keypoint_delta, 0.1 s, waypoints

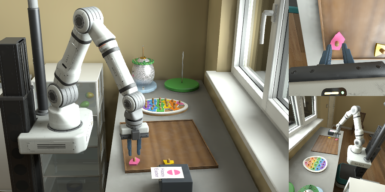R -39 752 1344, 0 100 0, 98 0 19, 25. Camera 809, 0 35 94, 100 0 0

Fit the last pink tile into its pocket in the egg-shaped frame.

R500515500500500500500500500
